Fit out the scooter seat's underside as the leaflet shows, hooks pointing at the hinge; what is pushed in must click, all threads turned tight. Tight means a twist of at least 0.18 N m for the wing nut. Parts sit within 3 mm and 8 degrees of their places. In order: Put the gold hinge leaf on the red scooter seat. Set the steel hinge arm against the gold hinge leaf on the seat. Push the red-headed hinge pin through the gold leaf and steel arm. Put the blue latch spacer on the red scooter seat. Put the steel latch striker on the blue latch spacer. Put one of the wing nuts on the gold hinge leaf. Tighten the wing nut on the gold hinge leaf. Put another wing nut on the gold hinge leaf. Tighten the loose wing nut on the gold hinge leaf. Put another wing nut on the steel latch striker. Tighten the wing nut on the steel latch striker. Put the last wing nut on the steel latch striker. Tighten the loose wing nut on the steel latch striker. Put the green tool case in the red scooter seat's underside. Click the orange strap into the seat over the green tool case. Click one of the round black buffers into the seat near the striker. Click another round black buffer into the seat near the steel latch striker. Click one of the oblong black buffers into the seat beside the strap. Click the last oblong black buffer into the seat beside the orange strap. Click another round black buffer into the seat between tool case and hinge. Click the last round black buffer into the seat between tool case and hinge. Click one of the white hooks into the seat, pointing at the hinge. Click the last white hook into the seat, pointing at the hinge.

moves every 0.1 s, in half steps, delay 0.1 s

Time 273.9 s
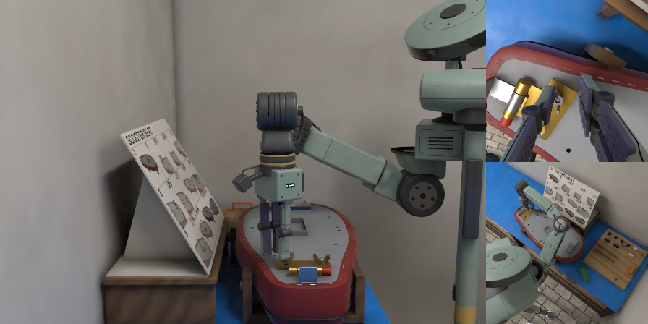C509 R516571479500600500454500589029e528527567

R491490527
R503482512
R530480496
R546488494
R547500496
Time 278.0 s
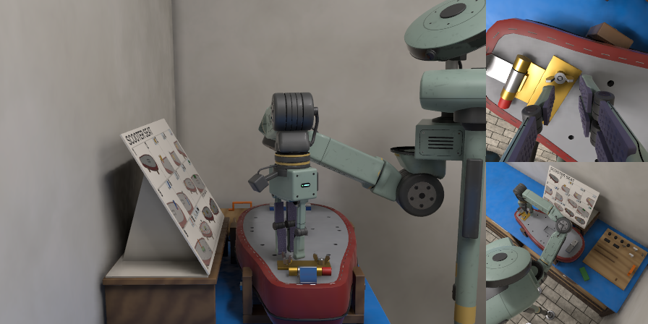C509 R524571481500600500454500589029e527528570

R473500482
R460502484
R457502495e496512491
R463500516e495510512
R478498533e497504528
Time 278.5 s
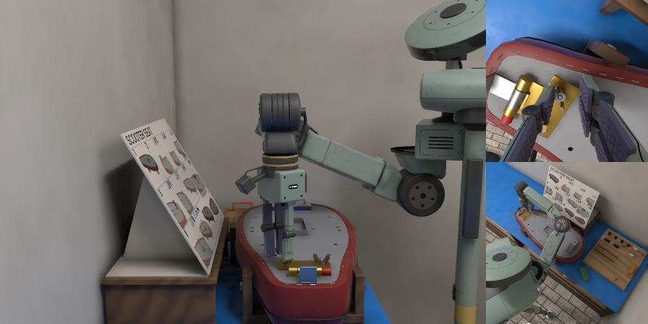C509 R517571479501600500454500589029e527530566

R491488527
R505480511
R530480496
R546488494
R547502496
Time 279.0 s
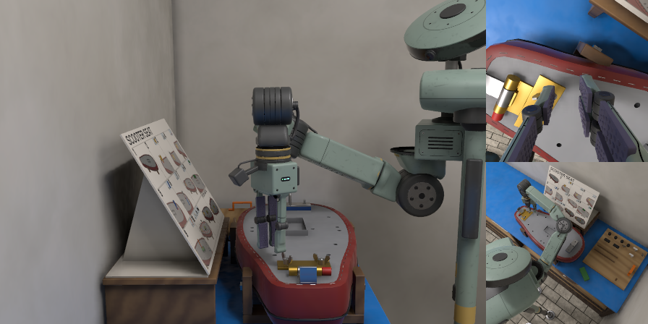C509 R516568482500600500454500589029e527529570

R534510497
R517516495
R502518493
R484514488
R473506482
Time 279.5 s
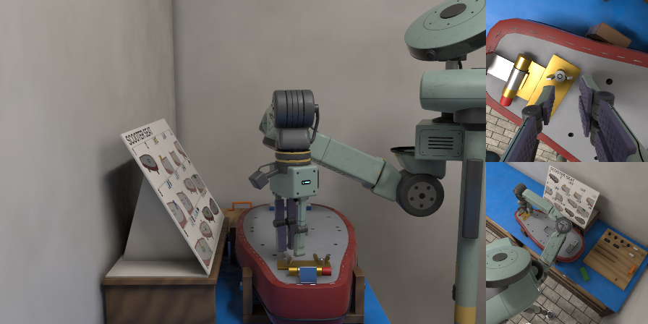C509 R524570481500600500454500589029e527529570

R463500485
R457500495
R463502516
R476498533
R491488527
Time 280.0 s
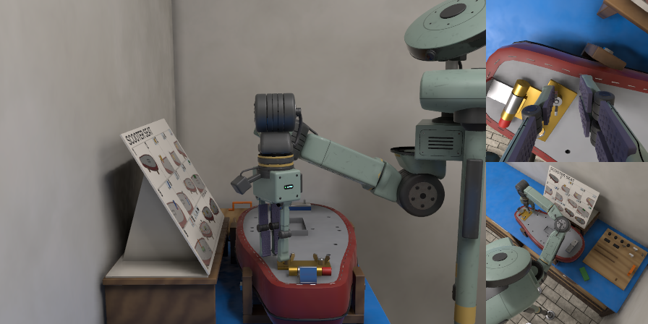C509 R516571479501600500454500589029e527530567

R505480511
R530482496
R546490494
R547500496
R534508497
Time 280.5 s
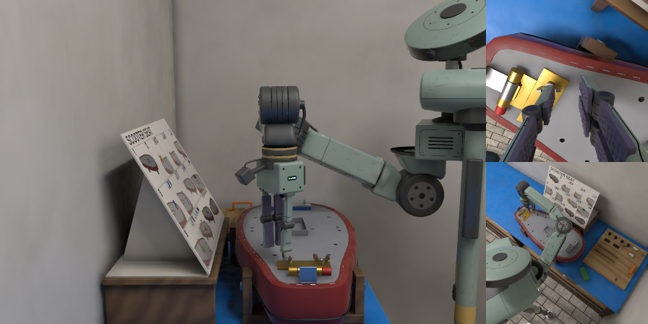C509 R519568482500600500454500589029e528528570

R517516495
R502520493
R486514485
R473506482
R463500485
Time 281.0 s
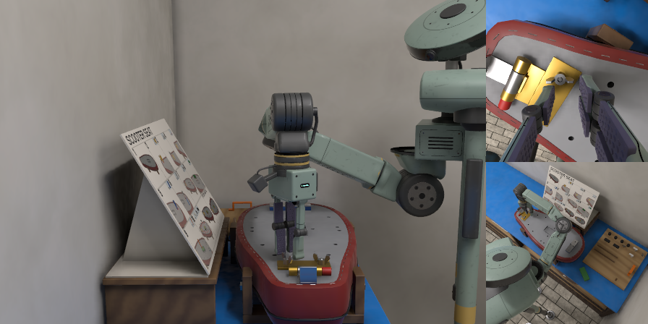C509 R523571481500600500454500589029e527529569

R455500495
R463500516
R476498533
R491488527
R505480511
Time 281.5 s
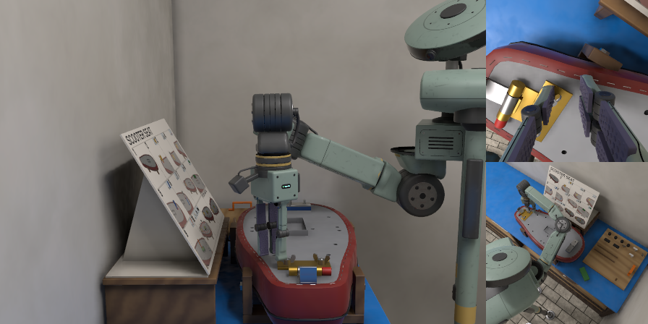C509 R515571481501600500454501589029e527530569

R530482496
R548490493e503494497
R547500496
R534508497
R515516496
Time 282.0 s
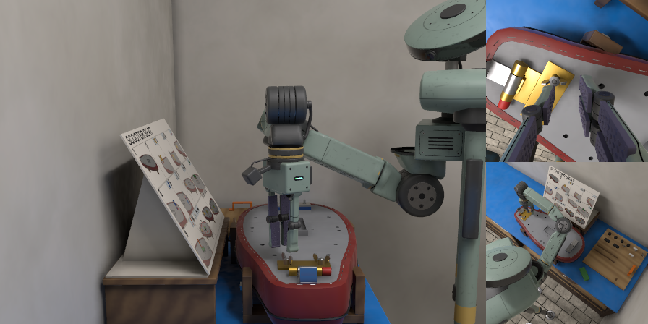C509 R522568482500600500454500589029e528528570

R502520493
R486514487
R473506482
R463500485
R455500495
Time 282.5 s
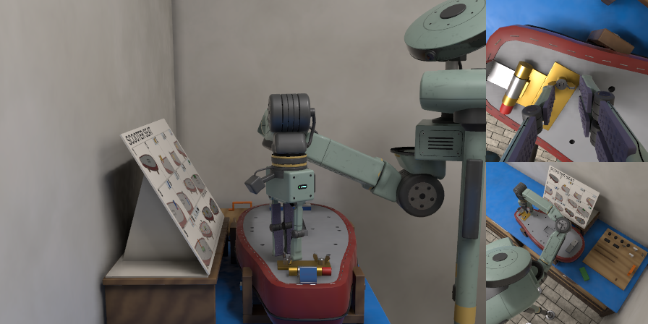C509 R521572480501600500454500589029e527529568

R463500516
R476498533
R491488527
R507480513
R532480496
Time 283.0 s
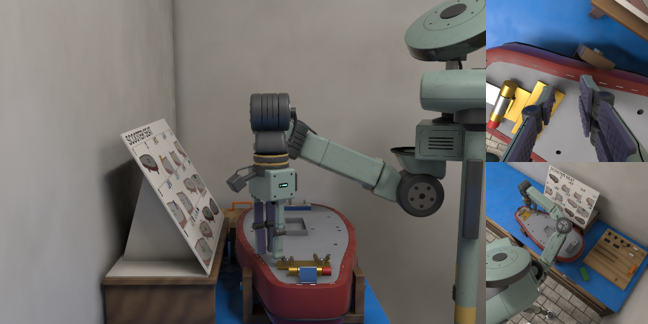C509 R514571483501600500454500589029e527530570

R546490494
R545500496
R534508497
R517516495
R505520495
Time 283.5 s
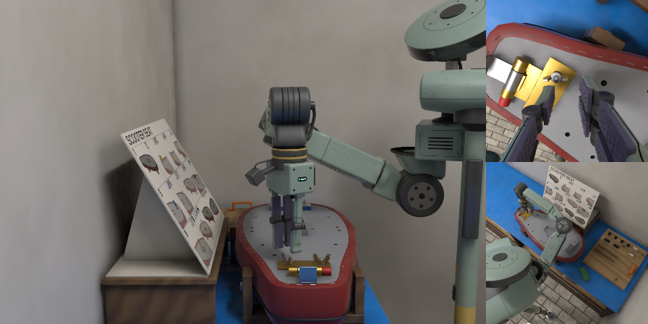C509 R523569482500600500454500589029e528527570

R499514496
hold
hold
R487500491
R477500483
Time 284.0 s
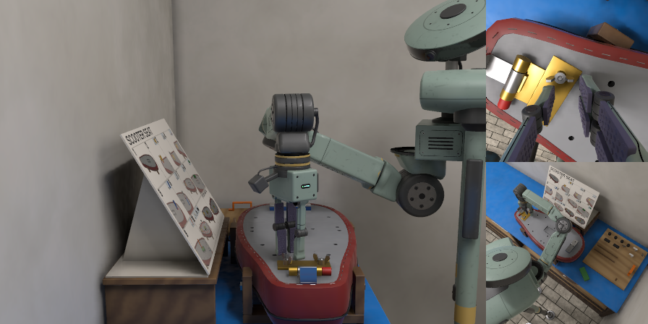C509 R524572481500600500454500589029e527528570

R475502482
R480502489501502502494
R494504491
R508506492
R509508496
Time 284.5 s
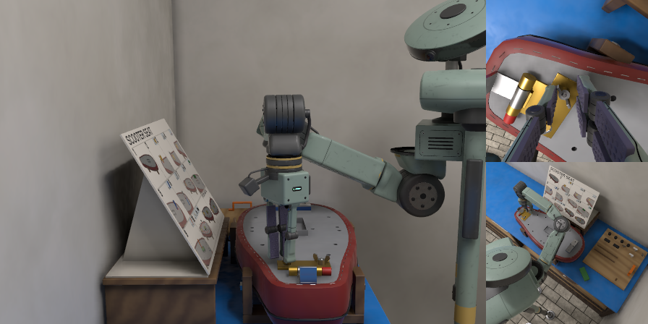C509 R520572478500600501455499589023e527529566

R506508498
hold
R500502500
hold
R500500500499500498477
hold
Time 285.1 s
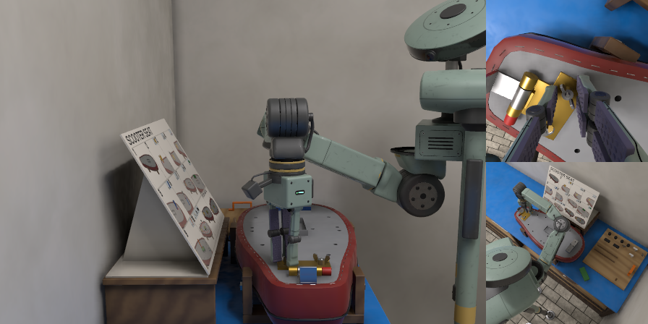C509 R521573477500600501455499589023e527529566

hold
hold
hold
hold
hold
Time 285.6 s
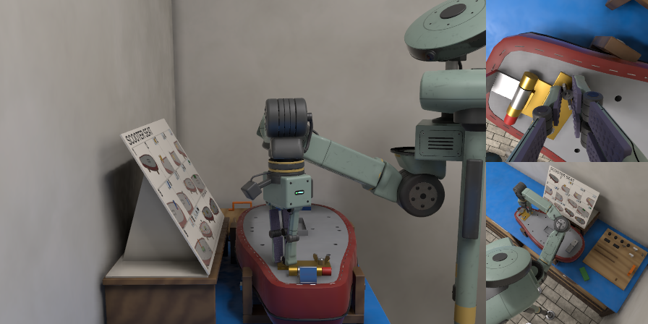C509 R521573477501600500455500589011e527530566

hold
R500500500501522502500
R500500500501562502500e505488503
R500500500500588500500
R498500501500592500500e500500500
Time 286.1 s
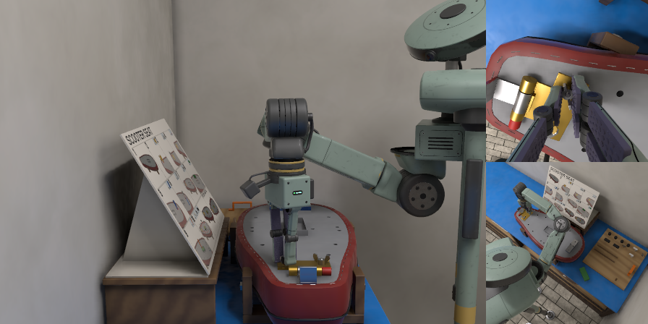C509 R521573477500600500472500596011e528529566

R500500500500582500500e498506499
R500500500500572500500
R500500500500562500500
R500500500502556499500e497506497
R500500500502544499500e492518494
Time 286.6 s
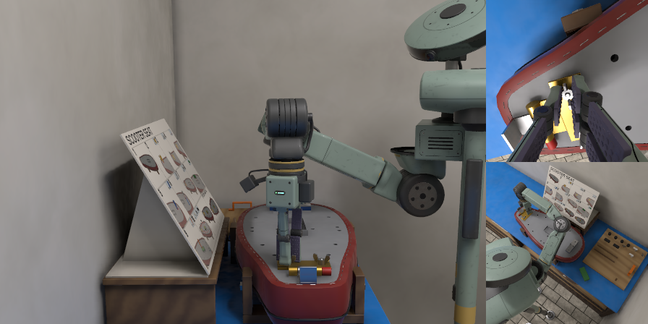C509 R521573477500600499539501592010e528527567

R500500500500496500500e502496501
hold
hold
hold
hold
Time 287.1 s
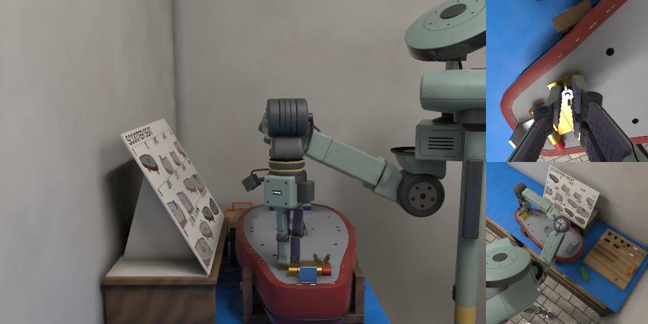C509 R521573477500600499547501588011e528527567

R500500500500498500512
hold
hold
hold
R500498500
